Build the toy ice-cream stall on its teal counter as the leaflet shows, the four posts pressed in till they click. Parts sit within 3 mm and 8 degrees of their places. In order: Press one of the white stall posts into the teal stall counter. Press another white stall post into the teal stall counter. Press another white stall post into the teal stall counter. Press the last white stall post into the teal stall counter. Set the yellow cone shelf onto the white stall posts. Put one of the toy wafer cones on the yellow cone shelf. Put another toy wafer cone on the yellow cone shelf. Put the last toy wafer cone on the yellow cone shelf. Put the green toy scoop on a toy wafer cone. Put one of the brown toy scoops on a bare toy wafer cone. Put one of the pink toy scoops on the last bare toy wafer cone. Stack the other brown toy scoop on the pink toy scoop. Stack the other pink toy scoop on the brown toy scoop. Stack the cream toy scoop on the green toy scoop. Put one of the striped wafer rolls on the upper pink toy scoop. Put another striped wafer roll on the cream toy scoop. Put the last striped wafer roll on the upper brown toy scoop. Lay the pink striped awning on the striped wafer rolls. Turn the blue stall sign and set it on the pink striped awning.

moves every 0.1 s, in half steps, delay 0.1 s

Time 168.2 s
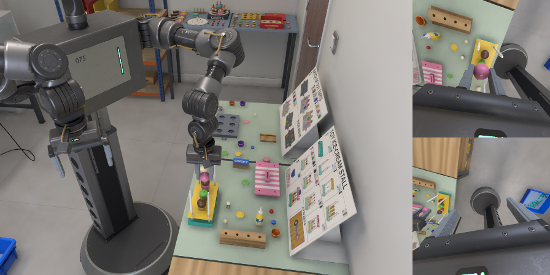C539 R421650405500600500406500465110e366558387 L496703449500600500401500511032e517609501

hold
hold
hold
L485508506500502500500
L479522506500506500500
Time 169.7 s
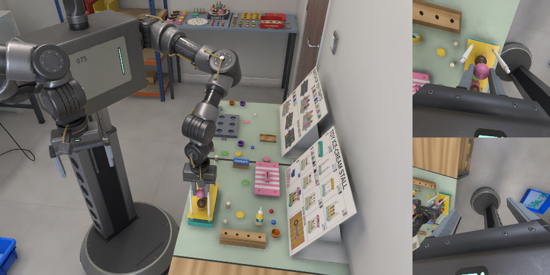C539 R422650405500600500406500465110e366558387 L492725450500600500401500515032e514625498

hold
L502508499
L504518499499500498500
L502526499e491512492
L502526499
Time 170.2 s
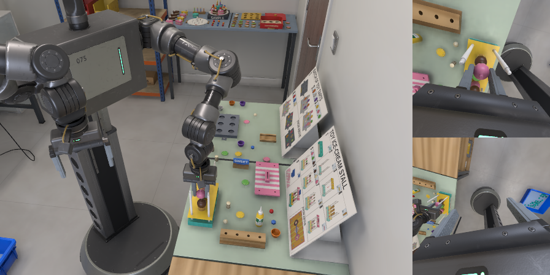C539 R422650405500600500406500465110e366558387 L493727450500600500401500515032e514626498

L499522498
L498518501
L500514500
L500512500
L500508500
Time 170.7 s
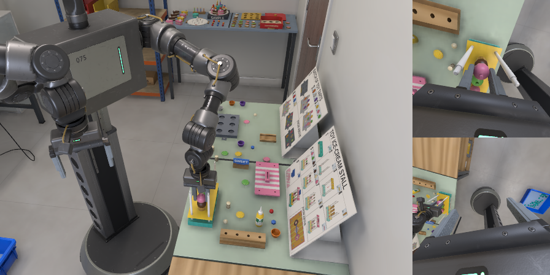C539 R422650405500600500406500465110e366557387 L493732450501600500401501515032e513629497

hold
hold
hold
L500500500500500500518
hold
hold
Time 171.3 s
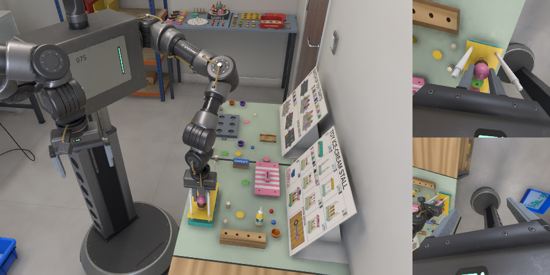C539 R422650405500600500406500465110e366557387 L493733450501600500401501515033e512630497

hold
hold
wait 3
L500488500
L500466500
L500436500
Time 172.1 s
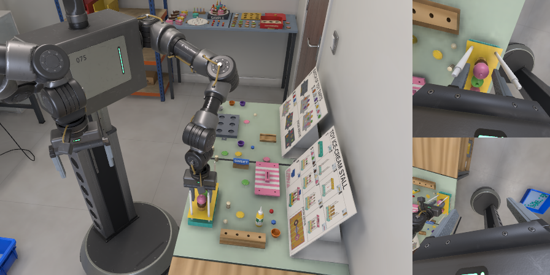C539 R422650405500600500406500465110e366557387 L493732450501600500401501515050e513630497

L501408502
L500400506e517426510
L499410513e516430514
L499434534
L501458562
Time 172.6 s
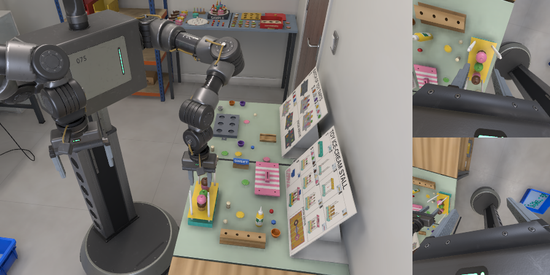C539 R421650405500600500406500465110e366558387 L493713451501600499401501515050e516616500

L501478591
L501484608
L500490616
L498494619e539494580
L498506611e534502576
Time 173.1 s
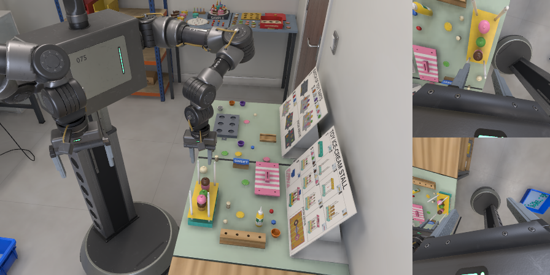C539 R422650405500600500406500465110e366557387 L493706475501600499401501515050e526611515

L498524596e526516563
L500550579e520538550
L501574570
L501594568
L500600566
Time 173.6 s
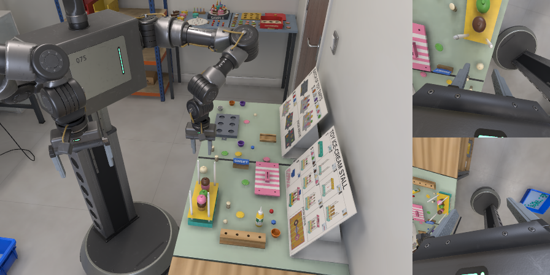C539 R421650405500600500406500465110e366557387 L493717496501600499401501515050e533617530

L500598565
L499596563e501576554
L500586550e496564545
L499570534
L501544516
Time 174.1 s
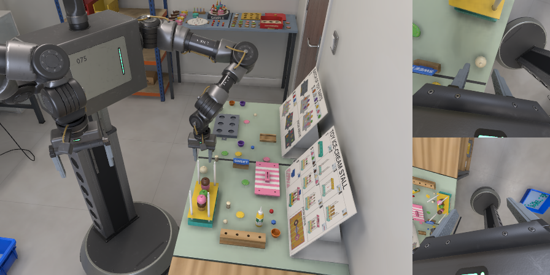C539 R422650405500600500406500465110e365558387 L493740511501600500401501515050e534637543

L500520506
hold
hold
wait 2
L500512500
L501526498
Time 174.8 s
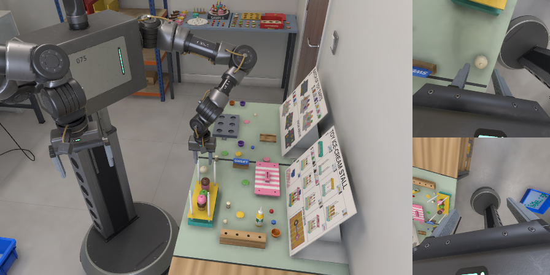C539 R421650405500600500406500465110e366558387 L493744512501600500401501515050e533641545

L502542499
L500548500
L500544500501502502500
L500534500
L500518500
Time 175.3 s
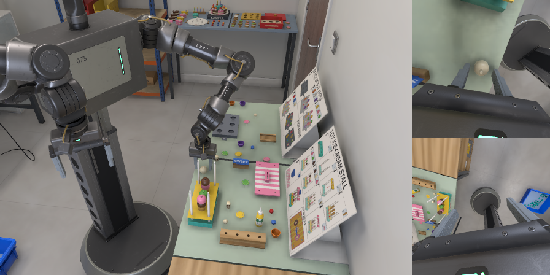C539 R422650405500600500406500465110e366558387 L493753512500600500401500515050e531647546

hold
hold
hold
L500500500500500500460
L500500500500500500460
L500500500500500500460
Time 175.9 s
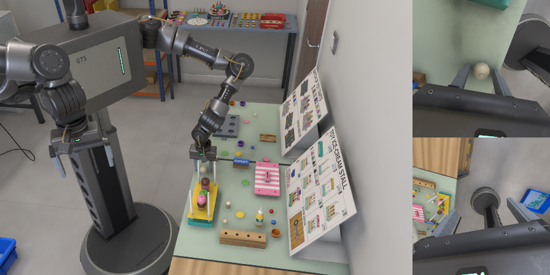C539 R422650405500600500406500465110e366558387 L493755512500600500401500516050e530649546

L498500501500500500460
L498500501500500500490
L500500500500500500490
L500500500500500500490
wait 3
L500488500
L499466498e509474493
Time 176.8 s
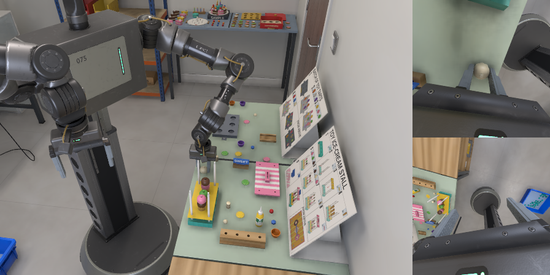C539 R422650405500600500406500465110e366558387 L493755512500600500401500516033e530649546

L501438489e513456488
L501414475e515438473
L501400460e512428461
L501394452e509420452
L502394448e505418453
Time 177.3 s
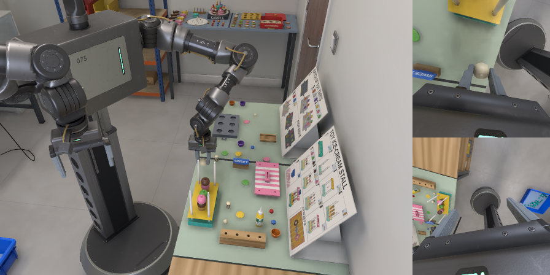C539 R422650405500600500406500465110e366558387 L493737506500600500401500516033e533638542

L501394444e501416452
L501396446e496416455
L501398446500498500500e492416459
L502410441e490424463
L503434437
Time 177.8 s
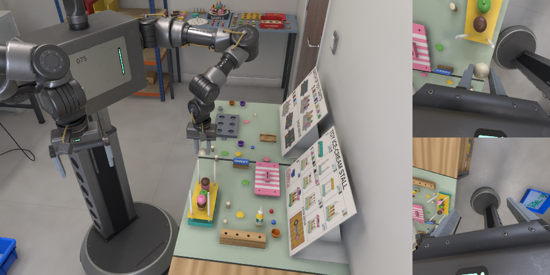C539 R422650405500600500406500465110e366558387 L494712493500600500401500515033e533617531

L503464424
L504484405
L503510401
L503534414
L502560433
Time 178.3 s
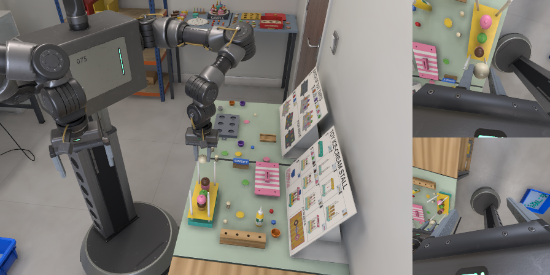C539 R422650405500600500406500465110e365558387 L494706473500600500401499515033e528610518

L503580443e471554448
L503584458
L503572474
L501550489
L501524498
